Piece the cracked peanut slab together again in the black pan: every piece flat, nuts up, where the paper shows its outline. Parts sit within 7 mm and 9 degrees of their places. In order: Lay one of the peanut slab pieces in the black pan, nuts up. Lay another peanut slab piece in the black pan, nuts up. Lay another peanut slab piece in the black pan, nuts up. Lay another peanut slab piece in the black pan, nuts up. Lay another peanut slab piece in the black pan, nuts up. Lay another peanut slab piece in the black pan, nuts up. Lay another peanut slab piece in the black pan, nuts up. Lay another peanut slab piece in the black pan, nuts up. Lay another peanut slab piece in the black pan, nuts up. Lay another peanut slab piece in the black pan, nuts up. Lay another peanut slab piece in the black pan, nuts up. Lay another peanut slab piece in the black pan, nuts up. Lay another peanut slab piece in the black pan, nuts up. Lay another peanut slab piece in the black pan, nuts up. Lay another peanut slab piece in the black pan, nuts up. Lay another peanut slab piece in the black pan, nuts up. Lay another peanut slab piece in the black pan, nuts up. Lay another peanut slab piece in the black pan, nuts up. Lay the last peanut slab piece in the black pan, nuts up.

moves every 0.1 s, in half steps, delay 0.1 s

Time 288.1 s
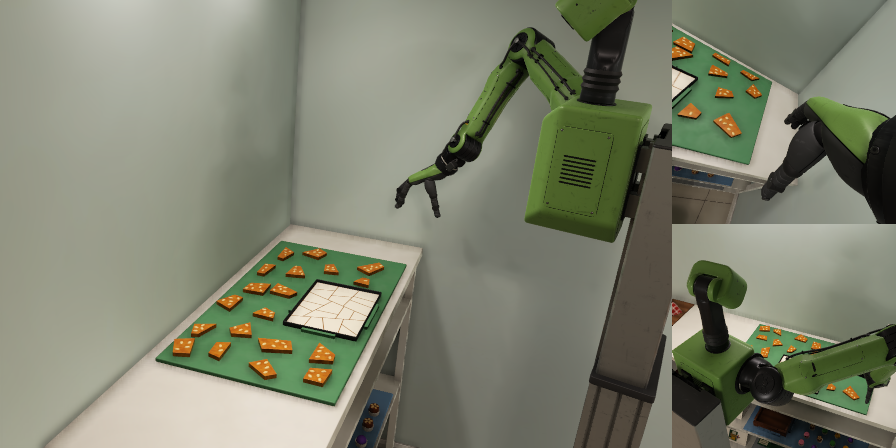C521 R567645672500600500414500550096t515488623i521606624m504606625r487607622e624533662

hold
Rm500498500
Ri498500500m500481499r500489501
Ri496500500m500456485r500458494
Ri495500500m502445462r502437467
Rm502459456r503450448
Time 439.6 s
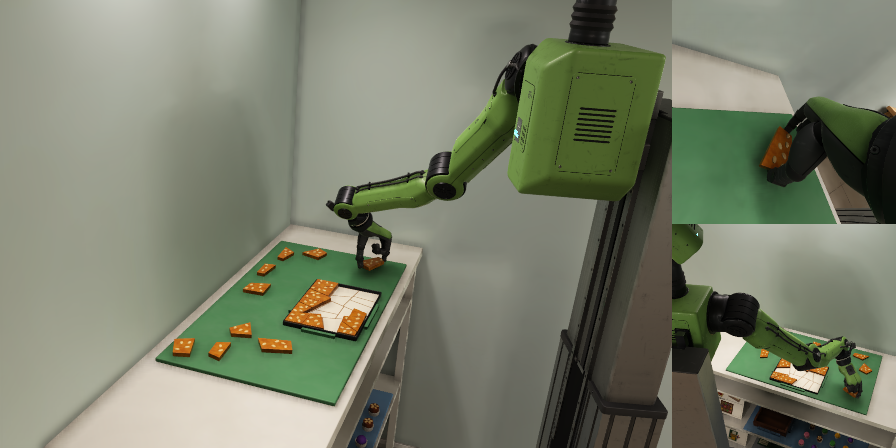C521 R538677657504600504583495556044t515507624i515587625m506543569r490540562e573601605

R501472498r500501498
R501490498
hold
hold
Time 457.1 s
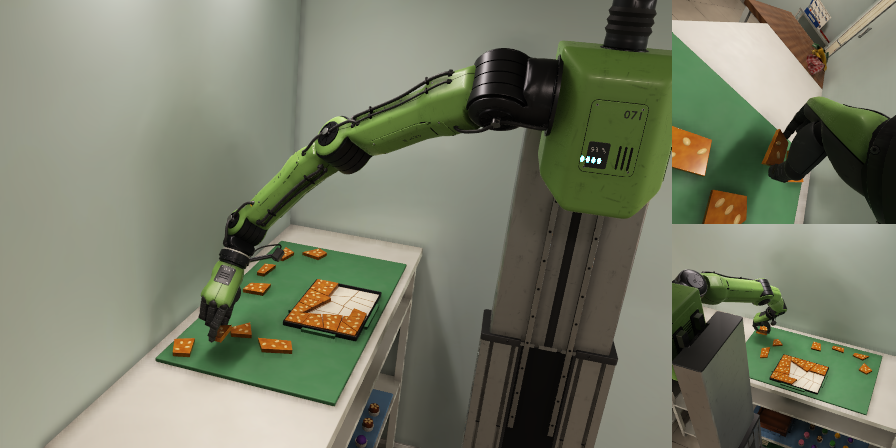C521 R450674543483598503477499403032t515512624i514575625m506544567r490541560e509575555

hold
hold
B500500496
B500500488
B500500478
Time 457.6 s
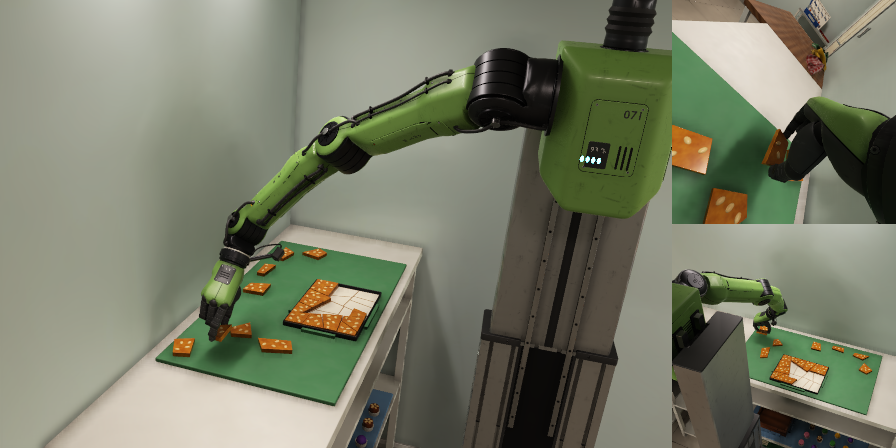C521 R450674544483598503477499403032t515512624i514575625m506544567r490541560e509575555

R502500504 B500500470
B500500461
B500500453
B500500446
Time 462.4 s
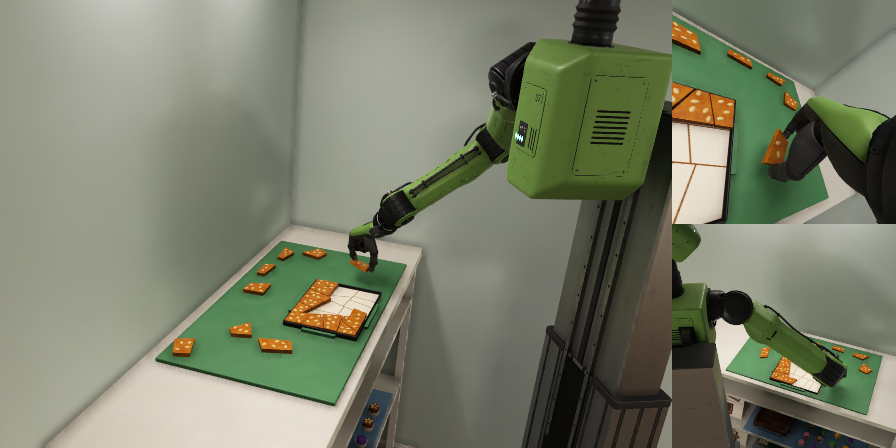C521 R529674637506599511439495579031t515513624i515575626m506544567r490541560e602585620

R487500448496538500500
R485500447496538500500
R486500445494538499500
R486500445492538498500
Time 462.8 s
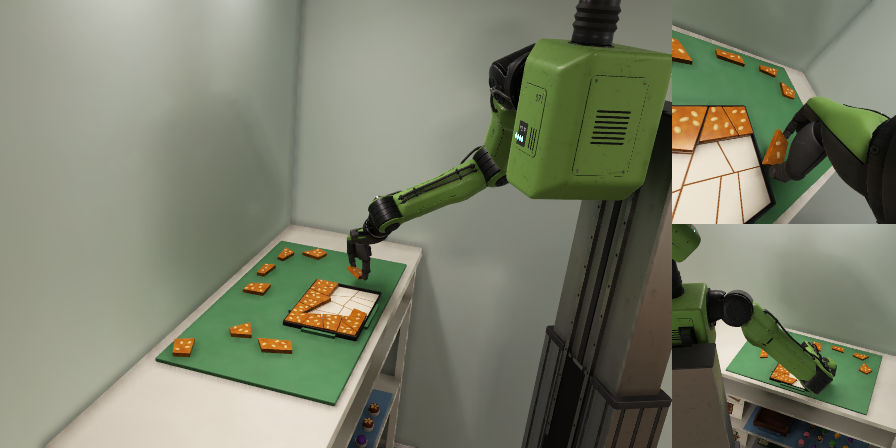C521 R526674625508600505464498593032t514513624i515575626m506544567r490541560e599597611

R486500445493538496500
R484498444492538494500
R485498442492538494500
R486500441490538493500
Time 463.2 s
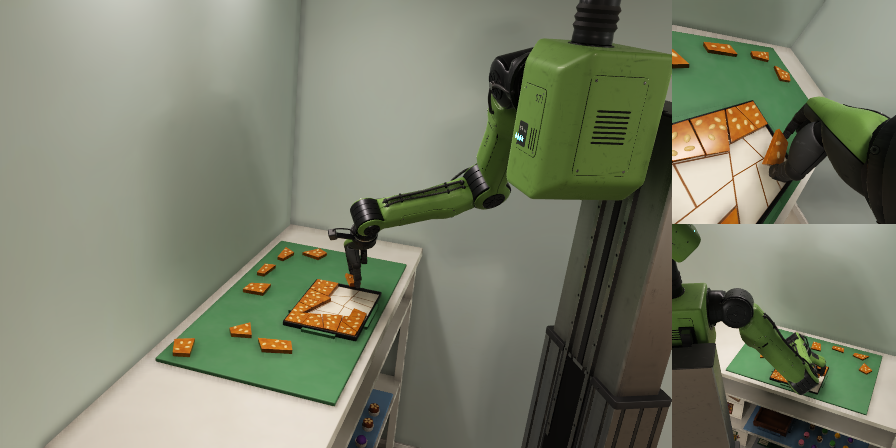C521 R523673613511599496492505600032t514513624i515575626m506544567r490541560e591606600

R485498438491536491500
R486496436492536489500
R486494432491536486500
R485492434491532486500
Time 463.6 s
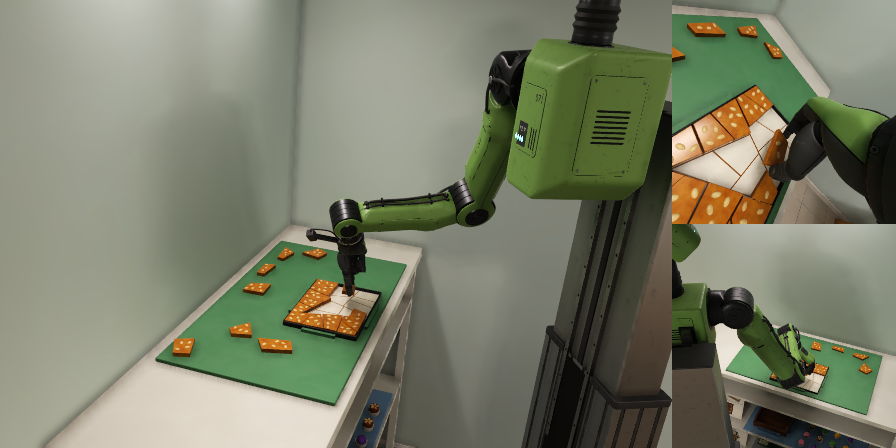C521 R520673598517598486520511597032t514513624i515575626m506544567r490541560e580612588

R490494459496520491500
R498498486t502506500
R501500498
hold
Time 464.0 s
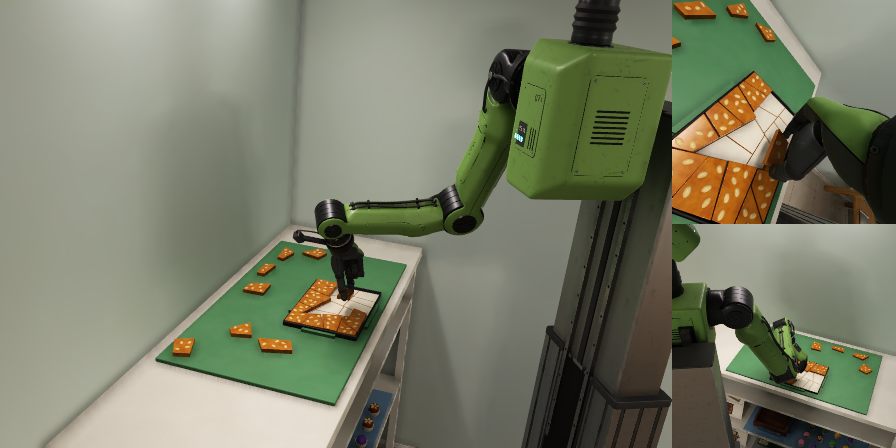C521 R519672593519597482529512595032t516513624i515575626m506544567r490541560e576614584

hold
R498500499500500500500t499505499
hold
hold
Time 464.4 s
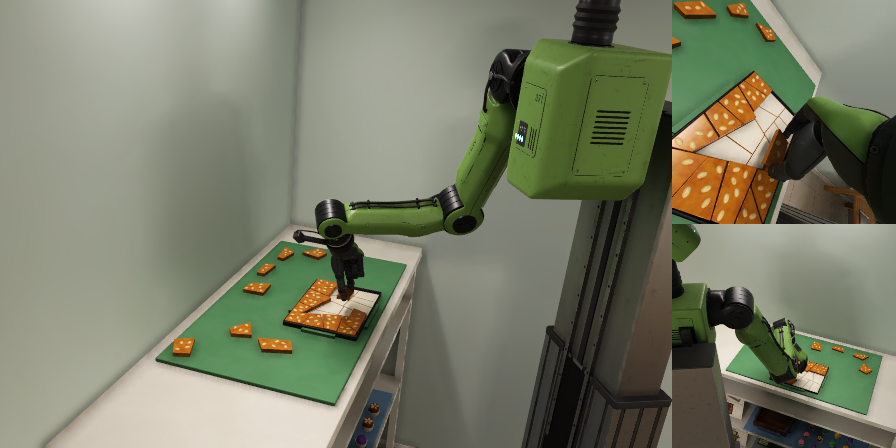C521 R519672593519597482529512595032t515513624i515575626m506544567r490541560e576614584

hold
hold
R499518502498502495500
R498538504497504489500
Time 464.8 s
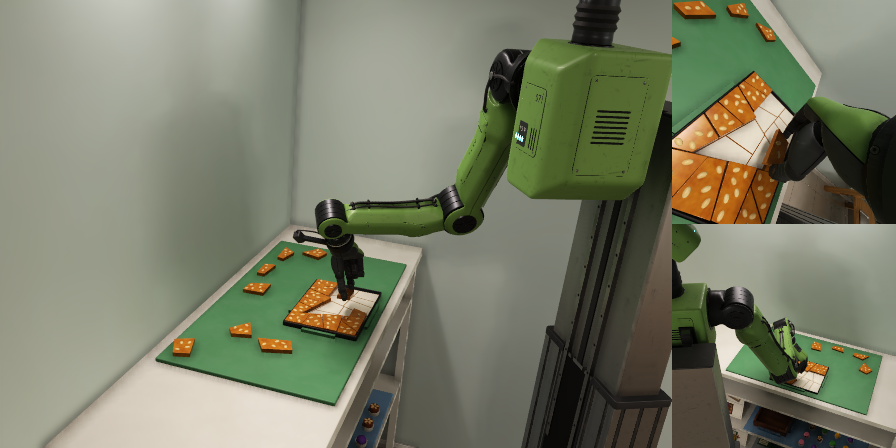C521 R519673593520596481530512595032t515513624i515575626m506544567r490541560e575614583

R496540503497504489500
R496532503497502494500
R499526502
R503520499498500499500
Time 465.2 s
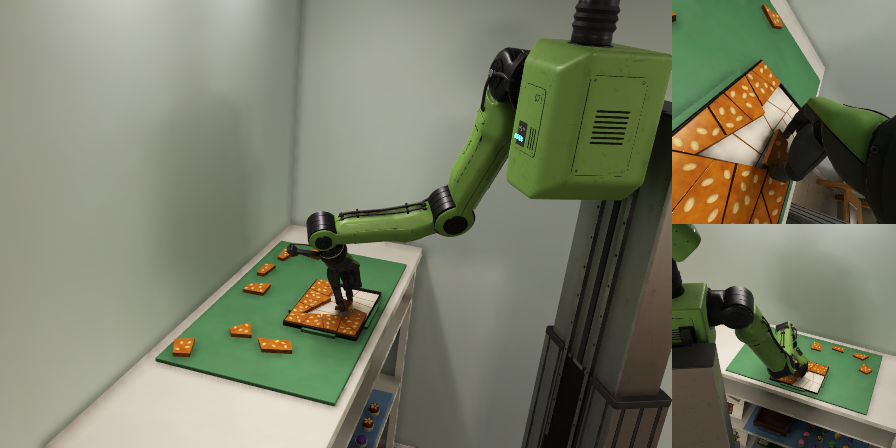C521 R519681593525594478533513594032t515513624i515575626m506544567r490541560e571614581

R502510496
R503502495
hold
hold
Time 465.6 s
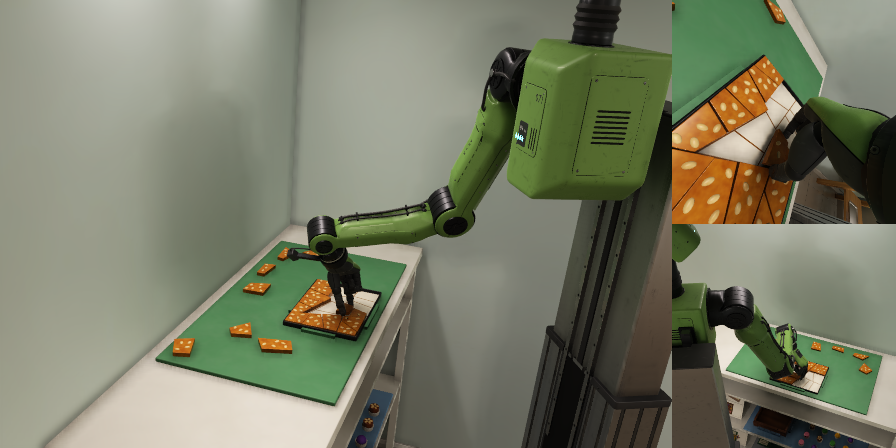C521 R519682593525594478533513594032t515513624i515575626m506544567r490541560e570614580

hold
Rt500503500i500497500
R501500498t500501500i500501500
Rt500498500i500502500
R498496499t500497500i500503500
R498480499502500501500t500496500i500504500
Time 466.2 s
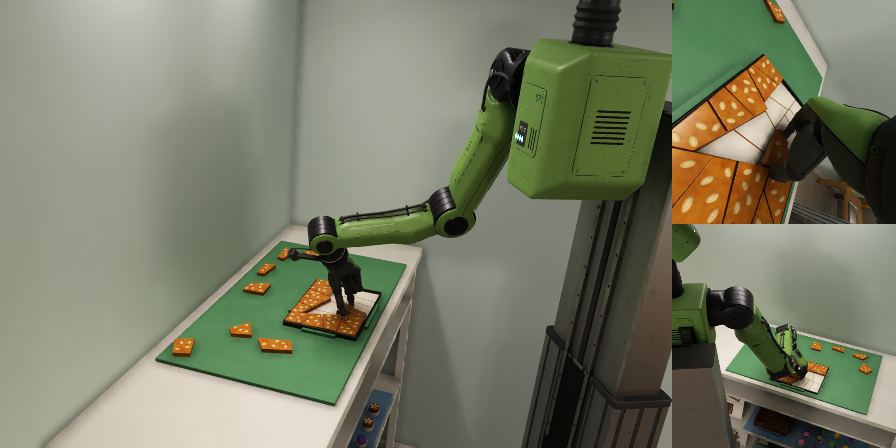C521 R519682593525594478533513594035t515511624i515577626m506544567r490541560e571614580

R498462499503498504500t500495500i500509500m500500502r500500502
R503454499504496509500t500498500i500507499m500500504r500499504
R503456499506496514500t500501500m500500505r500499504
R503472499m500500504r500499503
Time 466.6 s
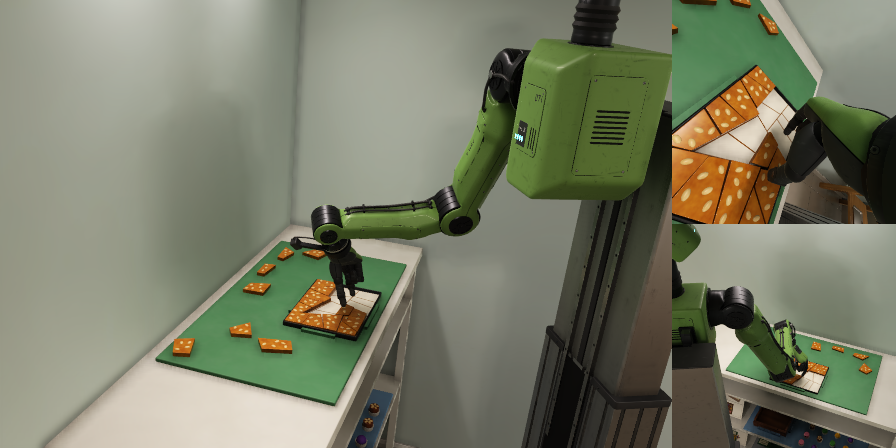C521 R519673593520596482530512595042t515508624i515585625m506543571r490540564e576614584

Ri500499500m500500503r500500502
hold
R498500499500500500500r500500501
hold
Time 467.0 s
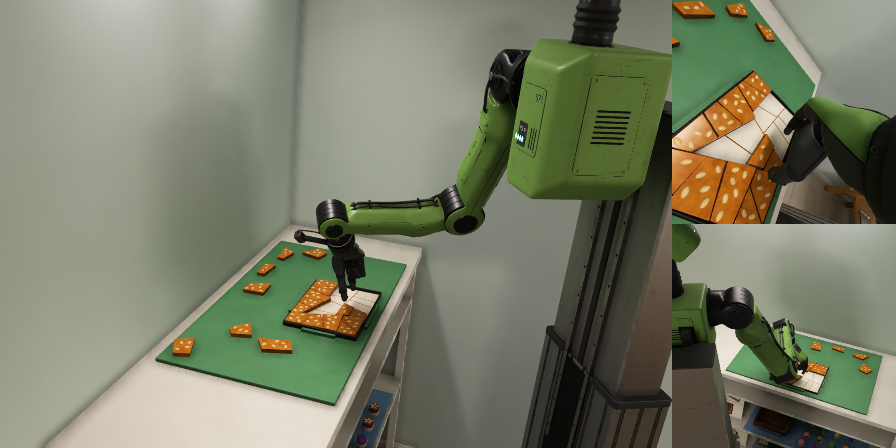C521 R519672593518597482529512595040t515509624i515584625m506543574r490540566e576614584

hold
hold
hold
hold
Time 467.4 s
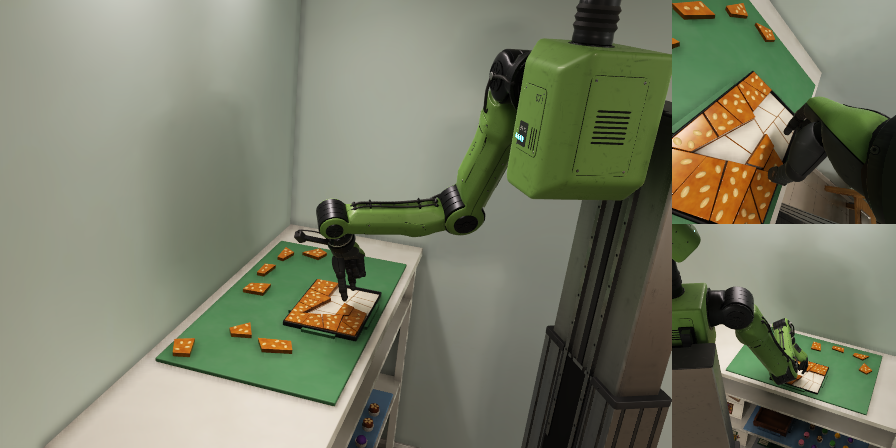C521 R519672593518597482529512595040t515509624i515584625m506543574r490540566e577614584

B500500503
B500500512
B500500525
B500500539
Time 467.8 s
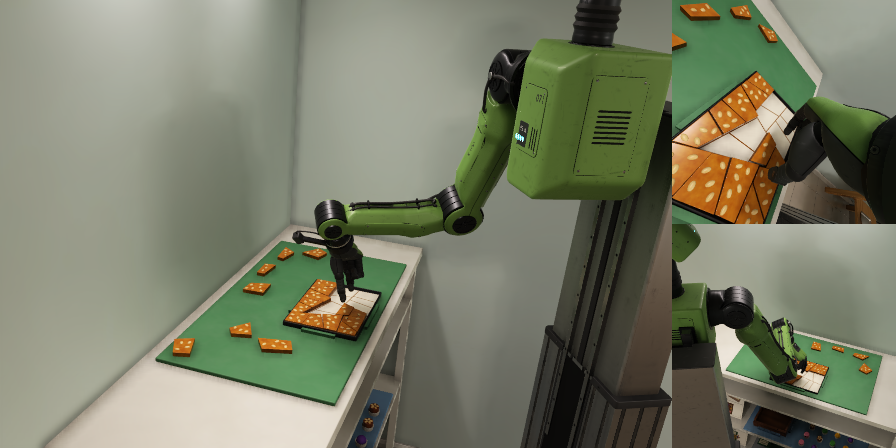C521 R517672590519597483526512596040t515509624i515584625m506543574r490540566e574614583

R498500496 B500500551
B500500560
B500500568
B500500573
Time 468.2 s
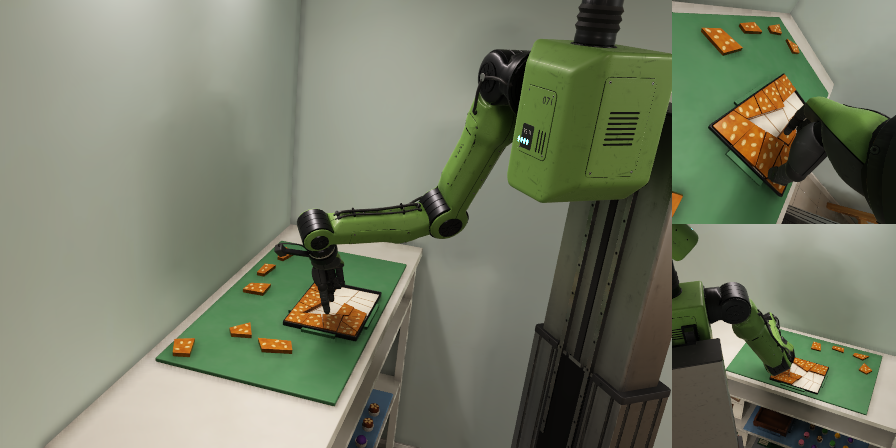C521 R504672571522597486509512599040t515509624i515584625m506543574r490540566e562614575

B500500575
B500500574
B500500573
B500500568
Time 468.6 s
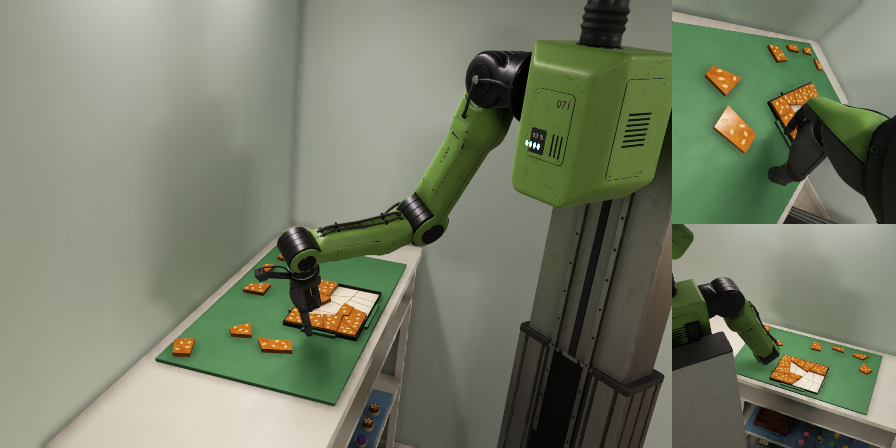C521 R494672545524597491487512598040t515509624i515584625m506543574r490540566e550614562

B500500561
B500500551
B500500540
B500500527
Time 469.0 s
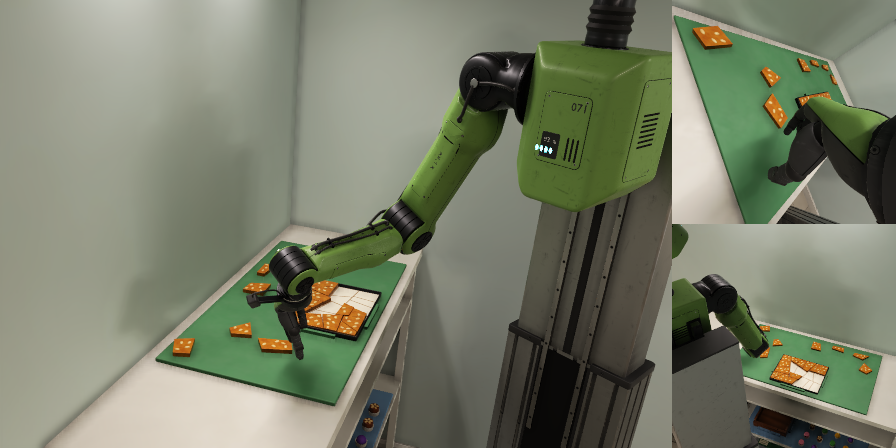C521 R491672527525597495472512595040t515509624i515584625m506543574r490540566e544614553

B500500514
R501500502
hold
hold
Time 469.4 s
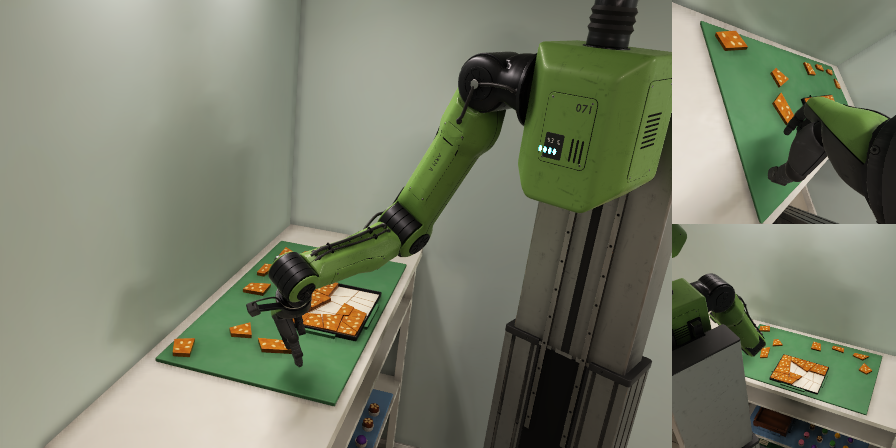C521 R490672523525597496469512594040t515509624i515584625m506543574r490540566e542614549

hold
R499500503501502502500t500501500i500499500
R493502521503510510500t500502500i500497500
R489504544505518520500t501506500i501494500m500500498r500500498
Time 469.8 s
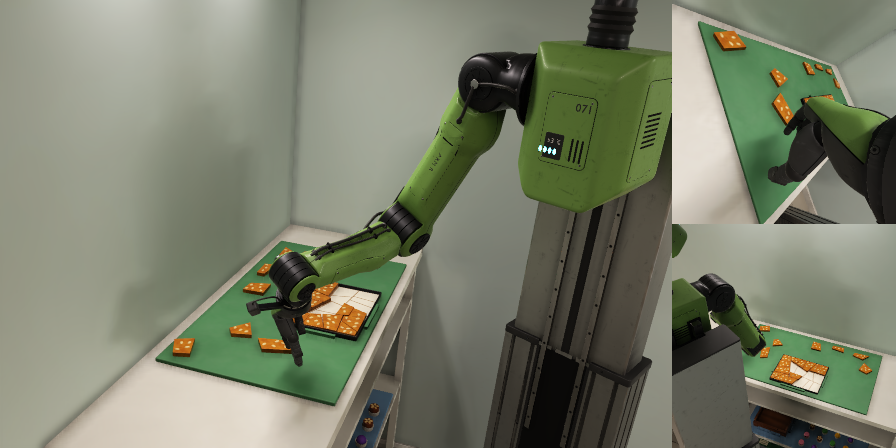C521 R490672525522597496472510595038t514510624i515583625m506543574r490540566e542613551

R485506555505522524500t500501500i500498500m500500501r500500501
R485506555506524526500t501505500i501495500m500500499r500500499
R485504555506524526500t500500501i500501500m500500501r500500501
R485502555505522524500
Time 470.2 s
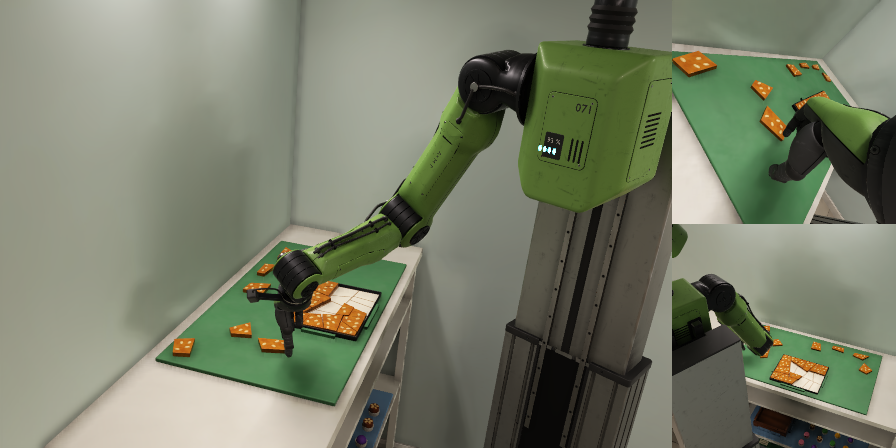C521 R486674537503600499487502599032t515514624i515578625m506543573r490540565e543611559

R486502556505522524500t500499500m500500501
R487502554505522524500
R492500533503514514500
hold
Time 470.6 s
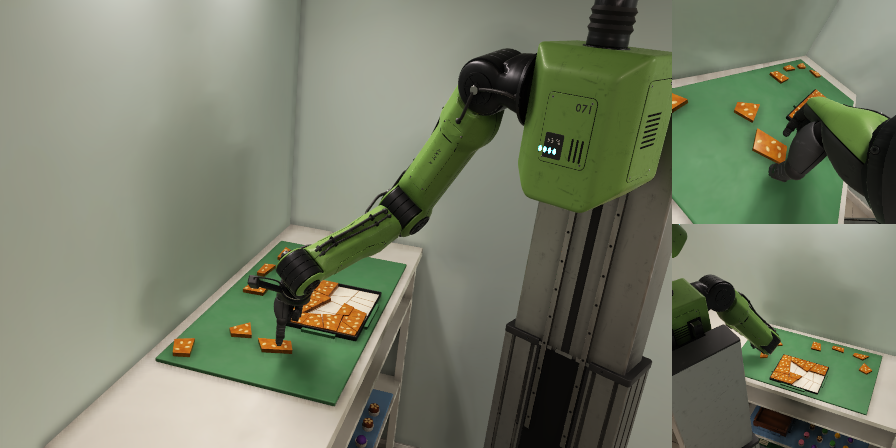C521 R482674547488599503502497600034t515513624i515580625m506543574r490540566e543609565

hold
hold
R500500500500500500500
R501500502
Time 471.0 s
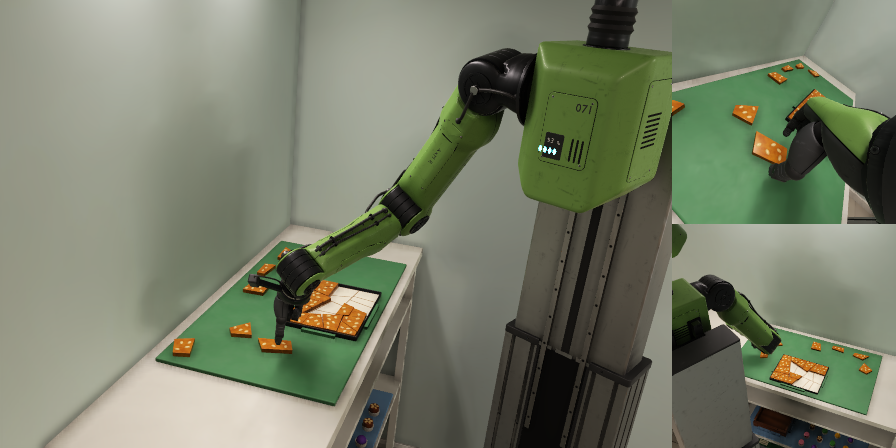C521 R482674547488599503502497600034t515513624i515580625m506543574r490540566e543609565

hold
hold
hold
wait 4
R490524512499500498500
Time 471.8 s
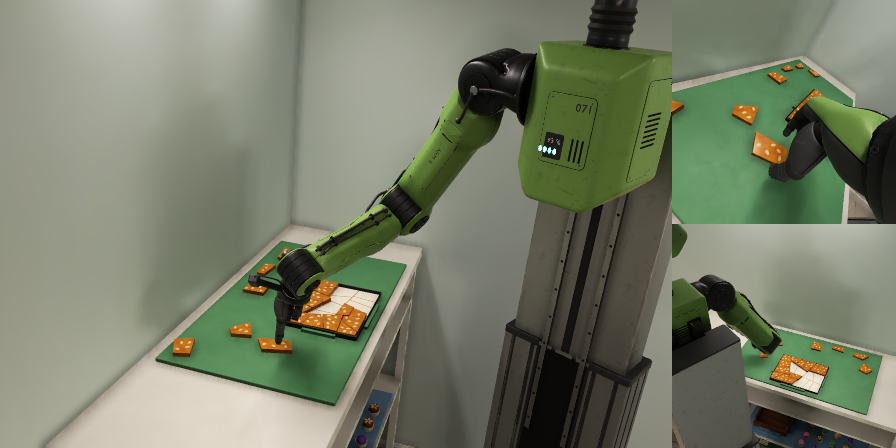C521 R482674547488599503502497600034t515513624i515580625m506543574r490540566e543609565

R481550521498500496500t500501500
R486550516497502495500t500505500i500495500m500500499r500500499
R495536507497502495500t500502500i500498500m500500501r500500501
R500520500498500496500t500504500i500496500m500500499r500500499
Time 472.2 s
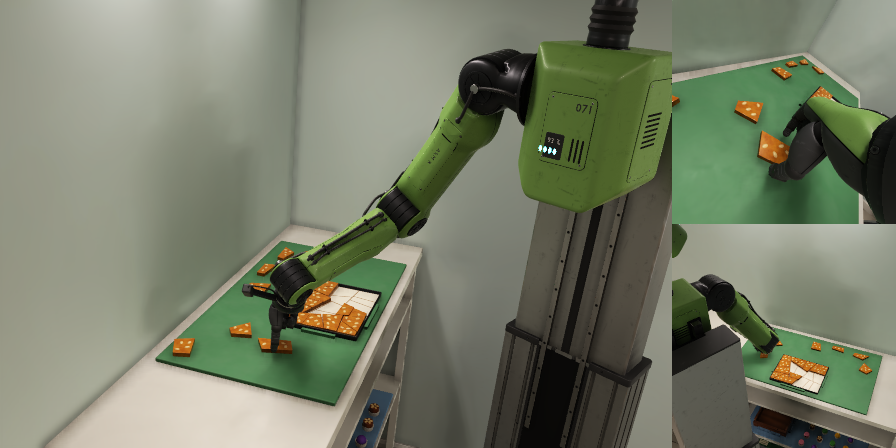C521 R480683550491600502503498600030t515516624i515578625m506543574r490540566e541610561

Rt500499500i500501500m500500501r500500501
hold
Rt499502500i500496500
Rt499503500
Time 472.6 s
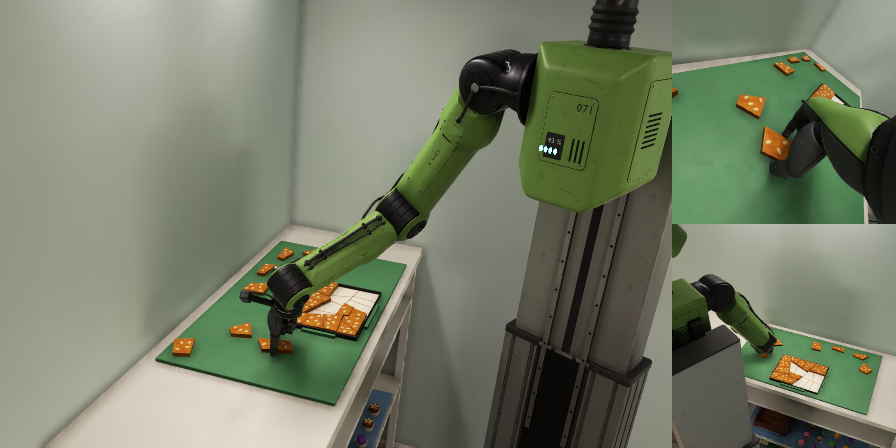C521 R480684550491600502502498600028t516518624i515578625m506543575r490540566e541610561

Rt499504500
Ri500496500
R501500506t500504500i500496500
Rt499500500i500501500
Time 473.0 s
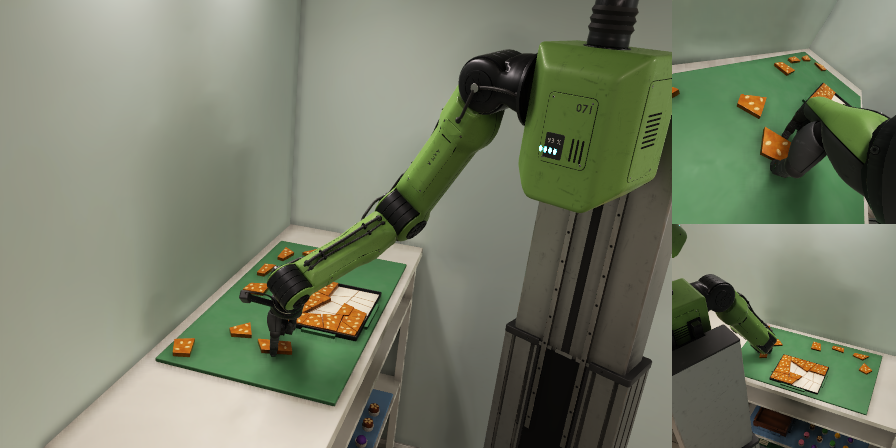C521 R480684549491600501502499600024t516520624i515573625m506543575r490540566e541610560

Rt500503500i500497500m500500499r500500499
Rt500505499i500496499m500500497r500500497
R501498506i500495499
R501480506504500503500t500506499m500500497r500500497
R501460506505500506500m500500497r500500497
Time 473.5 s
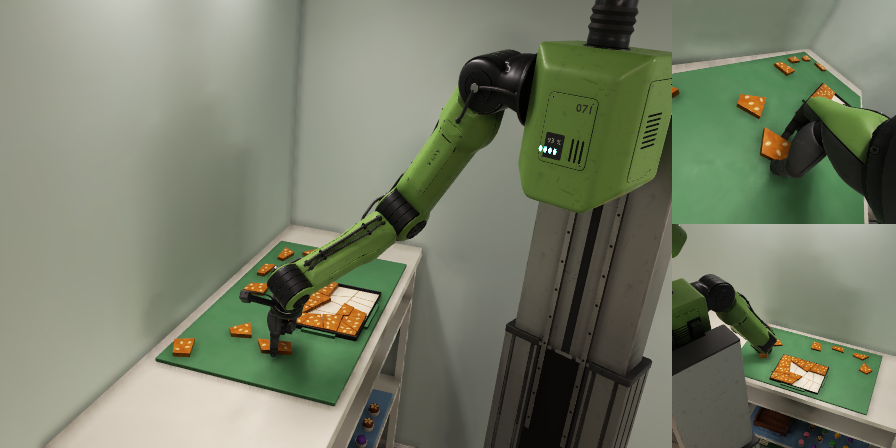C521 R480683550491600502502498600022t515520624i515572625m506543572r490540563e542610562

R501450502504498507500m500500497
R504454500504498507500i501496500m500500497r500501498
R502470499
hold
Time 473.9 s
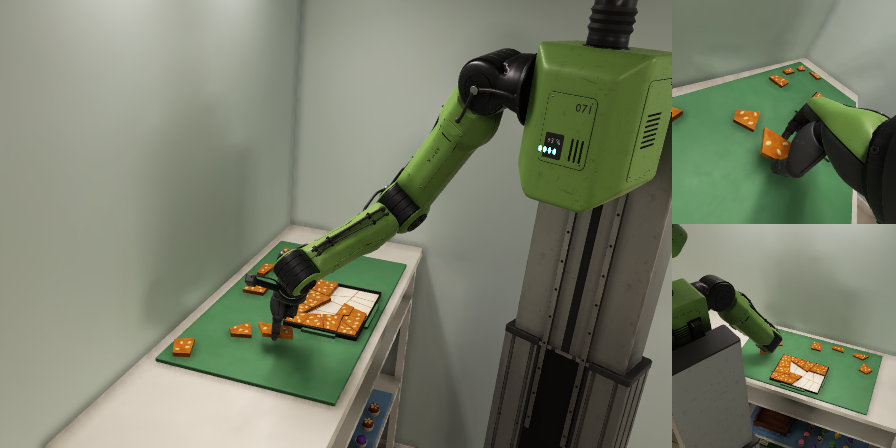C521 R480674550486599505502496600022t515521624i516572626m506543568r490541561e542608566

hold
hold
R492500511497484504500
R487500522496468506500
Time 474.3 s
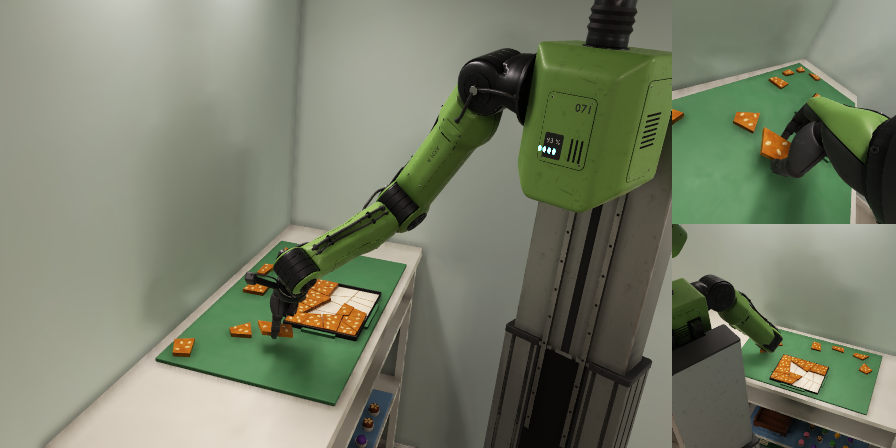C521 R479674551485599503497496600022t515521624i516572626m506543568r490541560e543607568

R488500526495462507500
R490500521495462507500
R491498518496462506500
R493498517496462504500
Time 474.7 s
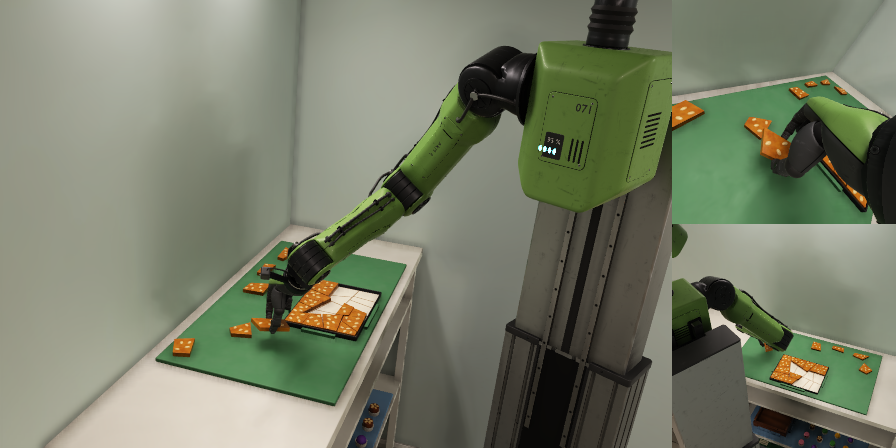C521 R477674555481598496473498596022t515521624i516572626m506543568r490541560e545602577

R496500515497460504500
R498500514496460502500
R500498513496462502500
R500498513498462501500
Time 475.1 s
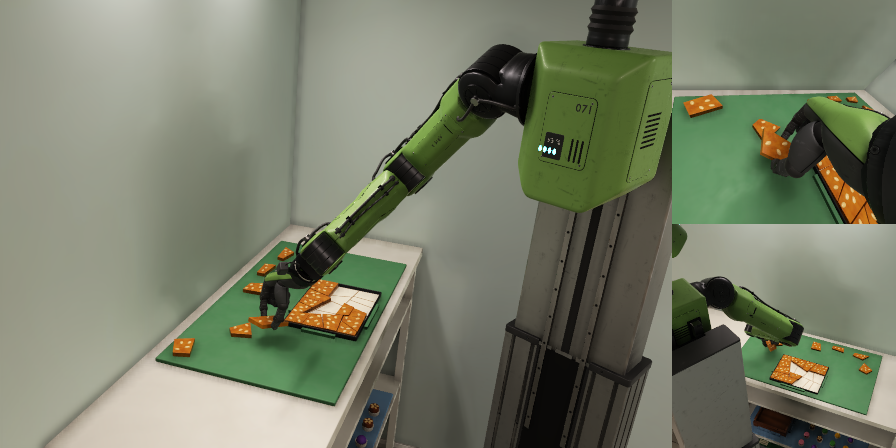C521 R476674559481597487443500582022t515521624i516572626m506543568r490541560e546592590

R499498512497462499500
R500500509497462499500
R503500510498462496500
R504498512498462496500
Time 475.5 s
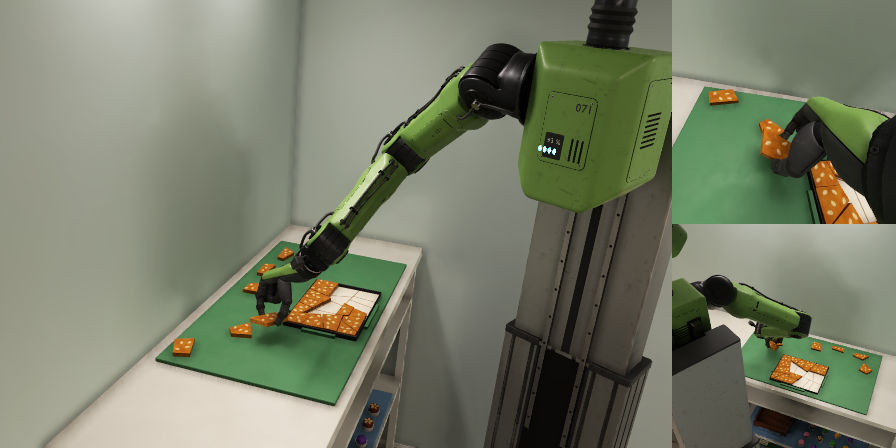C521 R476674561487597481422502562022t515521624i516572626m506543568r490541560e544583596

R504498512498460496500
R503500510497460495500
R505498509497462495500
R505498511497462495500t501504500i500495499r500500499
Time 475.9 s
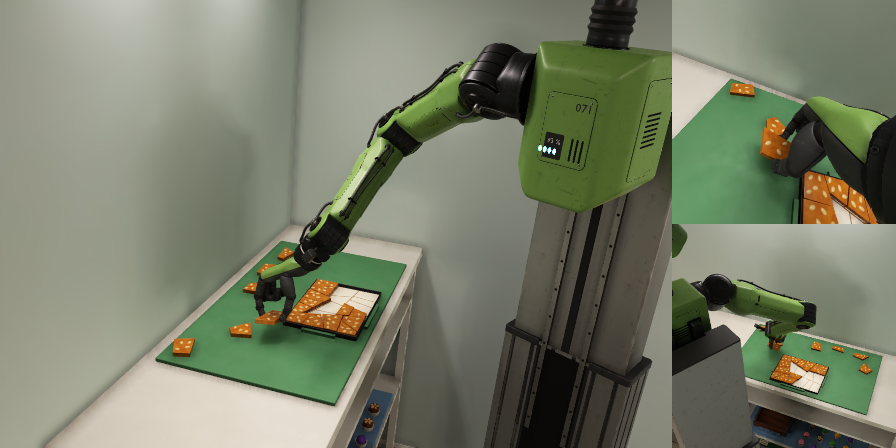C521 R477673563497597477407505536022t515521624i516572626m506543568r490541560e541573601

R508498512497462495500
R509500513497462495500
R513500516495462494500
R515498517495462494500
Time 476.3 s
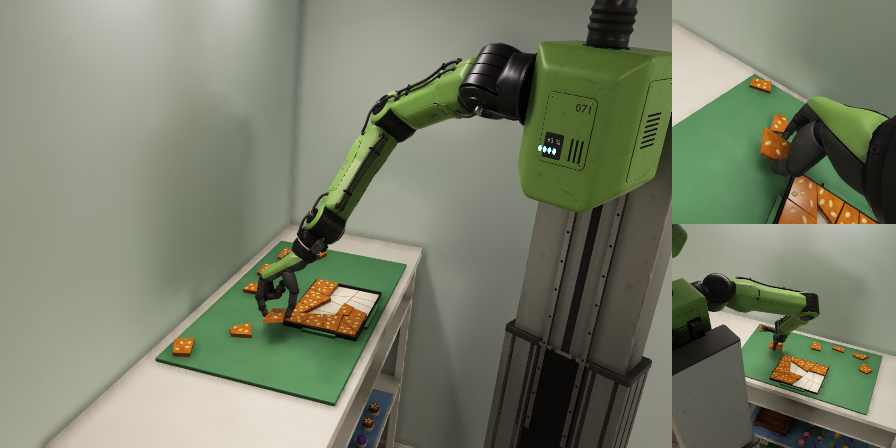C521 R480673566508597475401510508022t516521624i515571625m506543568r490541560e537567602

R521498519496462496500
R525500523496462496500
R531500529494462496500
R537500533493462499500
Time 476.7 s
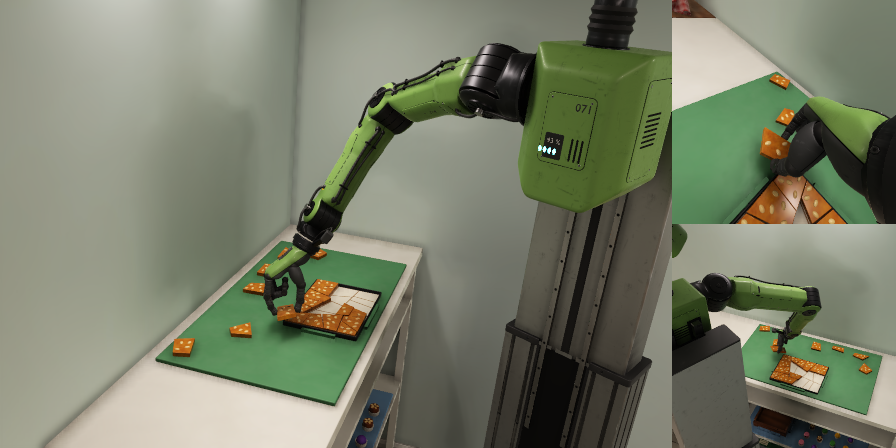C521 R485673571518595475403513478022t516521624i515571625m506543568r490541560e536564603

R543500537492462502500
R550500542492462502500
R557500547491464505500
R565500550489464510500
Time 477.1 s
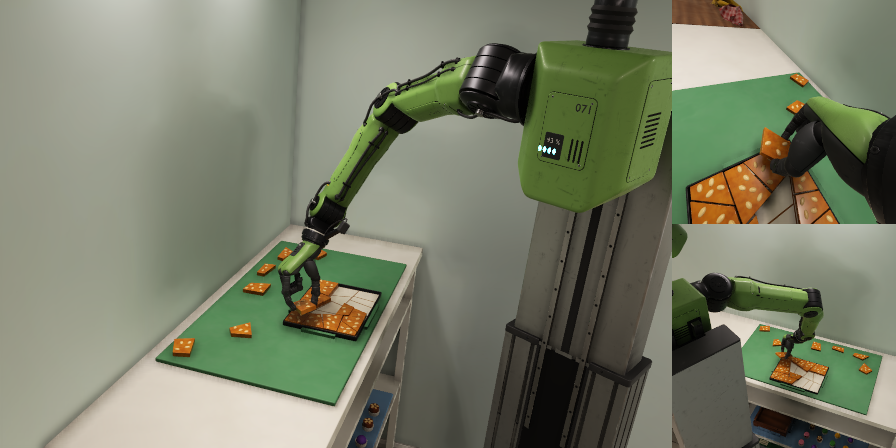C521 R496674580523594476413509451022t516521624i515571625m506543568r490541560e540564605

R572500553488466513500
R576498553490466516500
R581496553489468519500
R582494552489470523500
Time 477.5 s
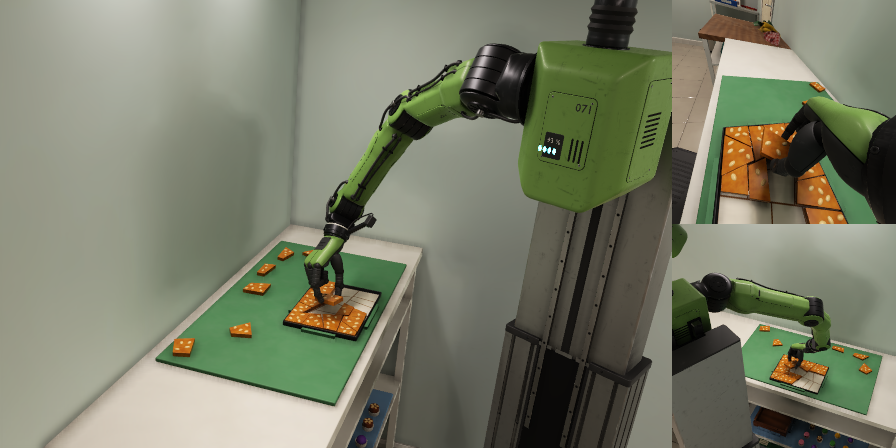C521 R510674590519595474426496433022t516521624i515571625m506543568r490541560e547567606

R584490552490472525500
R582488546492476524500
R552490528496486515500
R517496507498494505500
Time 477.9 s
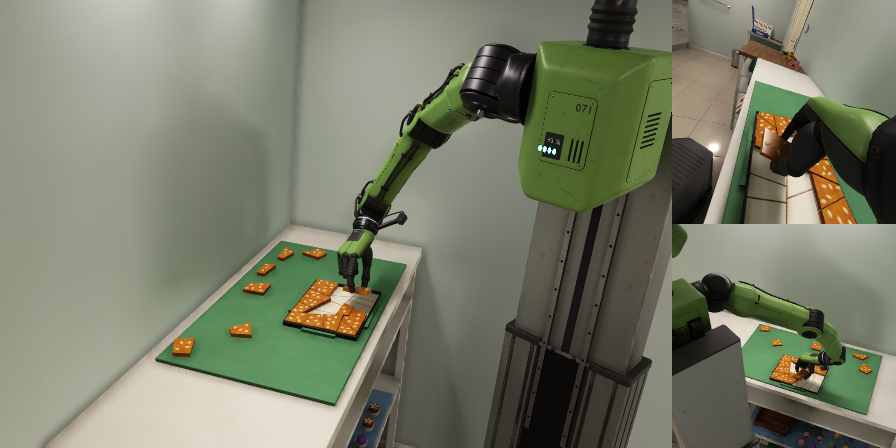C521 R527672601507595470443479421022t516521624i515571625m506543568r490541560e559572607

hold
hold
hold
hold
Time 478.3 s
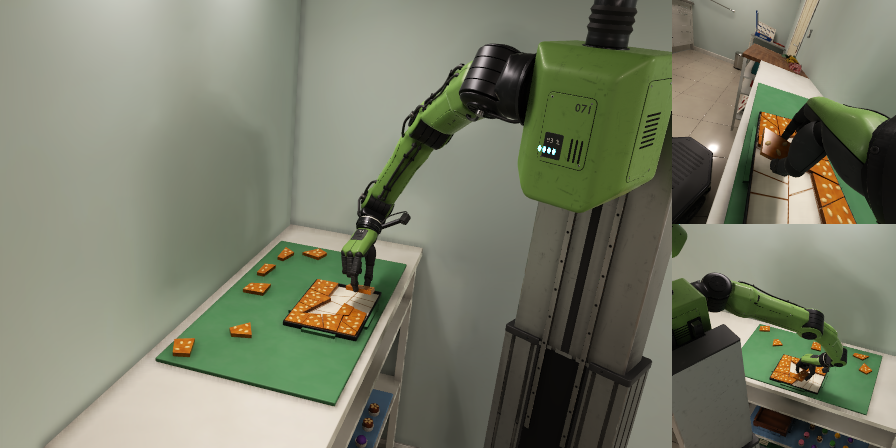C521 R527672601506595470443479420022t516521624i515571625m506543568r490541560e559572607

hold
hold
Rt499505499
hold
hold
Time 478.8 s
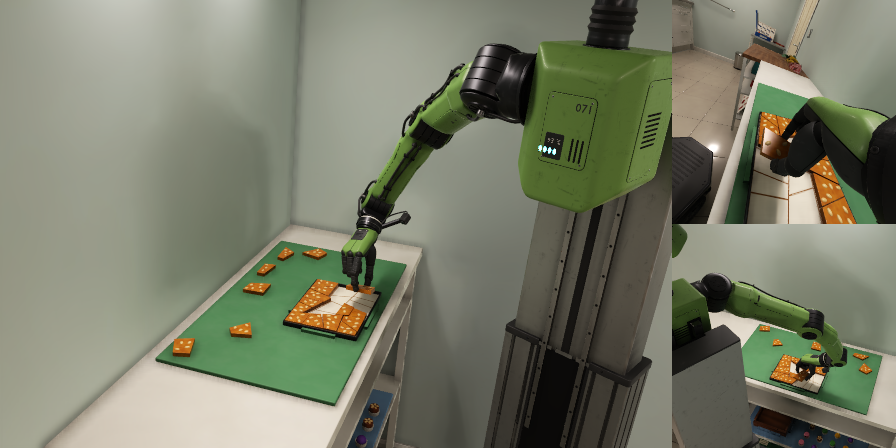C521 R527672601507595470443479420022t515521624i515571625m506543568r490541560e559572607

R501520502506502508500
R502538504510506515500
R503542501510506515500
R503534501511502512500
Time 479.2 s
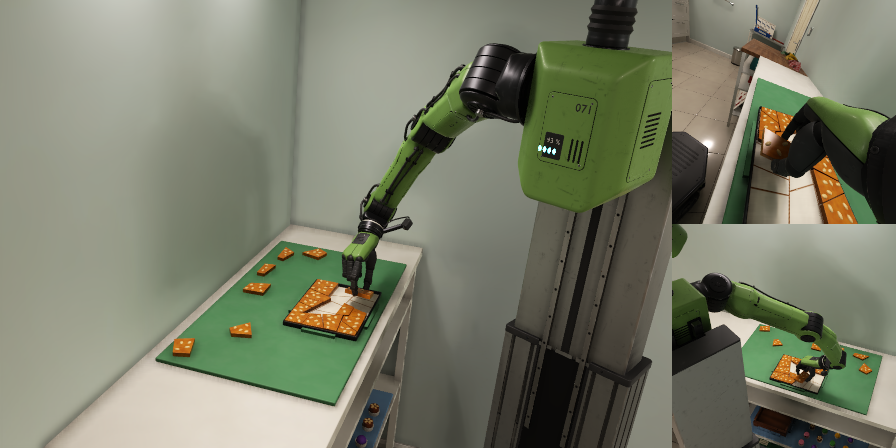C521 R527677602499597474443479421022t515521624i515571625m506543568r490541560e562577605

R500526500509500509500
R501518497507500505500
R502510495504500503500
R502504495
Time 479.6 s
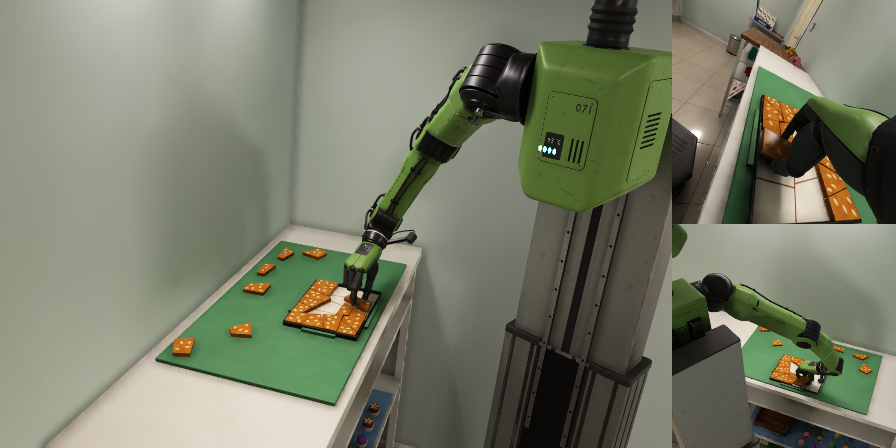C521 R527682601494598480443480420021t515521624i515571625m506543568r490541560e564579603

R501502493
Rt502504500
hold
hold
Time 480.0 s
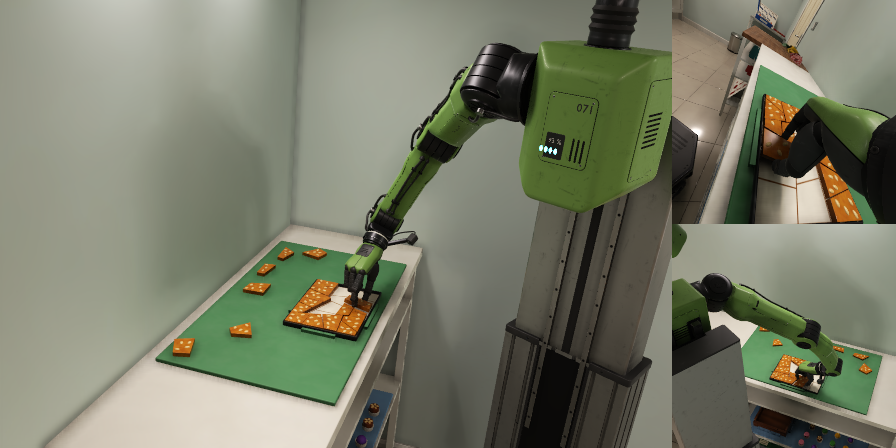C521 R527682601494598481444481420022t514521624i515571625m506543568r490541560e564579604

R499502494
Rt502503500i500497500
Rt501501500i500499500
R499500494496500500500t500499500i500501500
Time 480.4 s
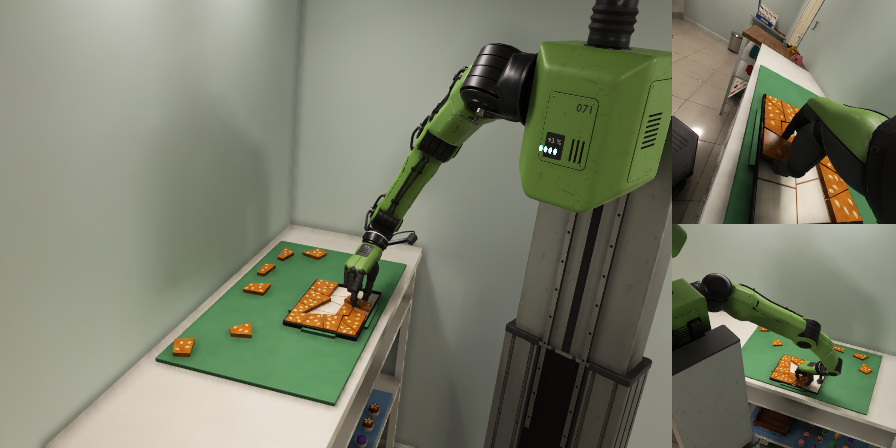C521 R527682601494598481444481420022t514521624i515572626m506543568r490541560e564579604

Rt500498500i500502500
R500498496t500497500i500503500
R500484500496500496500t500496500i500504500
R500468509491498491500i500503500
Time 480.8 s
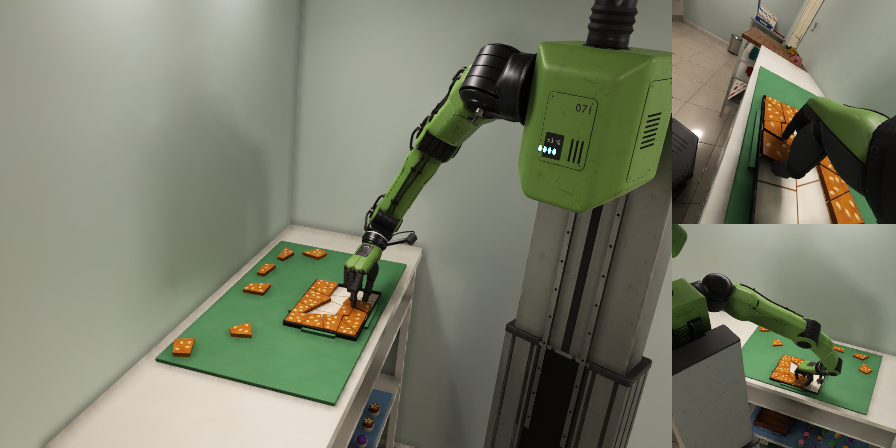C521 R527681600496598479443480420027t513518624i515575626m506543568r490541560e563578604

R499464521491498491500t501499500i500502500m500500503r500499503
R500466527495498494500t501500500m500500505r500499504
R501472533i500501500m500500505r500499505
R501476533
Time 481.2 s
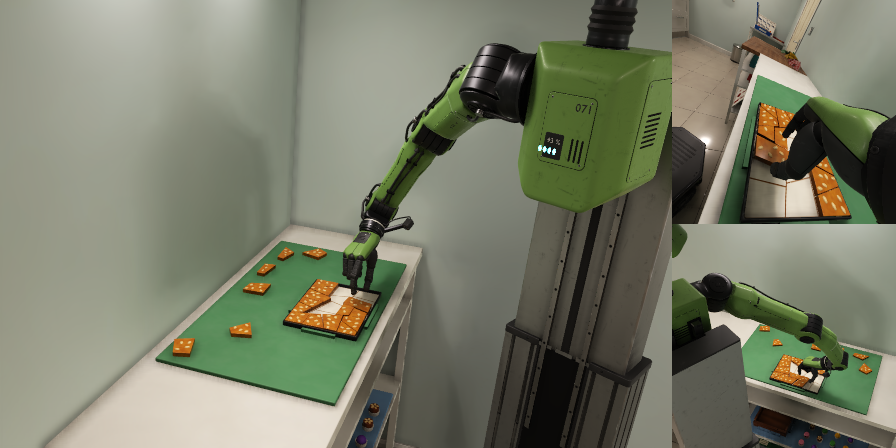C521 R527674606501597475444479420029t514516624i515577626m506543572r490540563e561575605

R499486521m500500502r500500502
hold
Rr500500501
hold
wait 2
